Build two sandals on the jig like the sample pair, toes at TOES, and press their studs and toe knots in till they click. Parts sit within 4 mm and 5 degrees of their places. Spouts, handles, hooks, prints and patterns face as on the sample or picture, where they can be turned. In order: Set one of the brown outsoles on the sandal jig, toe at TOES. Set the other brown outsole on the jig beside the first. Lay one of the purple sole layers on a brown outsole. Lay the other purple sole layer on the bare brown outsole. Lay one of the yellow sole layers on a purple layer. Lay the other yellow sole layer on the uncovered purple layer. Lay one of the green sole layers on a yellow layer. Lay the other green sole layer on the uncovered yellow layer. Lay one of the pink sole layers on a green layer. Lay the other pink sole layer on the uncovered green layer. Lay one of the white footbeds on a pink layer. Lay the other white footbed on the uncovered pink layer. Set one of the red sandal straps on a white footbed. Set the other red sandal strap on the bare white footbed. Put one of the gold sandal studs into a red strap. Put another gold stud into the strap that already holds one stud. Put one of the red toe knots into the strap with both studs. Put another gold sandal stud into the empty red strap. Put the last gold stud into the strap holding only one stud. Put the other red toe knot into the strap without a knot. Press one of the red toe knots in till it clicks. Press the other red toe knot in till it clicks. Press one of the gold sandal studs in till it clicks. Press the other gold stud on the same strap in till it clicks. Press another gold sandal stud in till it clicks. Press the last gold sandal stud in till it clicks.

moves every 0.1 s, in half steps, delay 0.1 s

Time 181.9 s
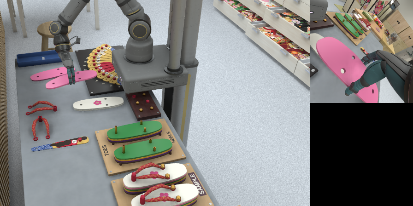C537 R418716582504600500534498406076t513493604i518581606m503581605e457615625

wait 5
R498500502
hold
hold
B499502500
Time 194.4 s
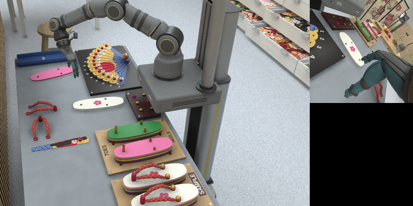C537 R409721612501600499553499415081t512489603i518588604m503590605e459644618

B529443501
B526448501
B524455500
B520461500
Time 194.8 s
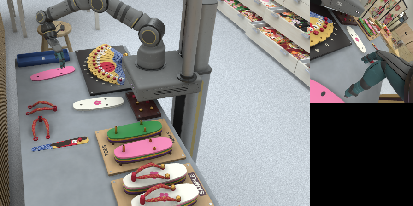C537 R391721629501600499553498415081t512489603i518588604m503590605e442644635

B516468500
B512476500
B508485500
hold
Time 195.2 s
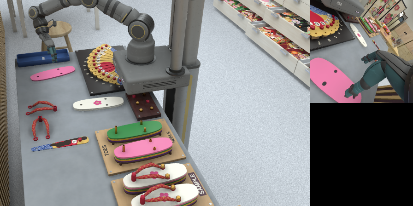C537 R382721639501600498553498415081t512489603i518588604m503590605e435644642

hold
hold
B500500500
hold
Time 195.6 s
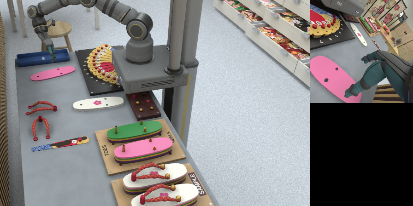C537 R381721639501600499553499415081t512489603i518588604m503590605e433644643

hold
hold
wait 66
R500516502
R500534502
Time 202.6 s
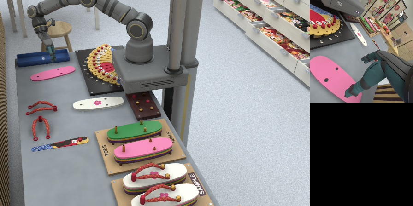C537 R380721639501600499553499415081t512489603i518588604m503590605e433644643

R499556504
R499570504
R499580506
R499584506
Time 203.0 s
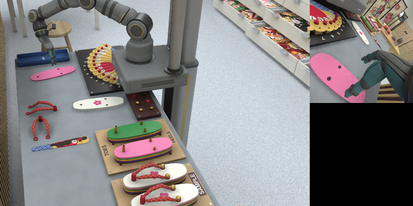C537 R380729640501600499553498415081t512489603i518588604m503590605e431650644

R499582504500502500500
R499576504
R500562502
R500546502
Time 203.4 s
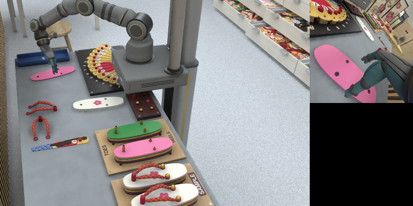C537 R380742641501600498552498415081t512489603i518588604m503590605e429658645

R500528500
hold
hold
hold
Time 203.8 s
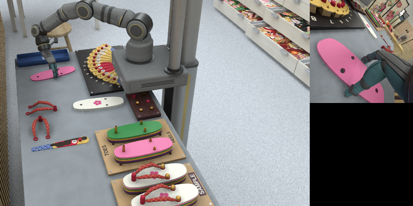C537 R380747641501600499552498415081t512489603i518588604m503590605e429661646

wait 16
Rt500505502i500498501m500498500
Rt500511502i500495501m500495500
Rt500509501
Ri500495500m500495500
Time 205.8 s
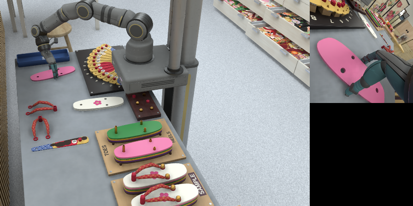C537 R380747641501600499552498415078t512496605i518585605m503587605e429660645

Rt500498500i500501500m500495500
Ri500501500m500495500
R500498500t500505500i500498500m501500500
R500486500m500501500
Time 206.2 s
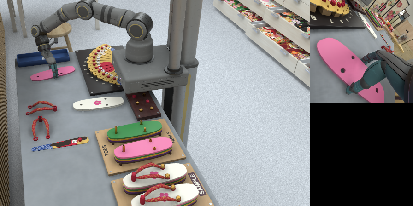C537 R380747641501600499552498415078t513494604i518585605m503583605e429660645

R500468500t500506500
R500438500t500504501
R500412500
R502390500i500497501
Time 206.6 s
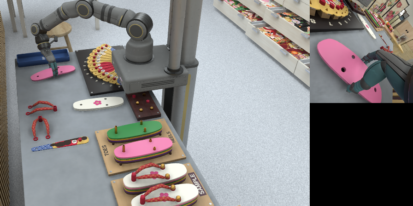C537 R380741641501600499552499415075t513497604i518585605m503585605e430655645

R503376495
R515378479
R529386457500502498500
R551414429500504498500e550398461
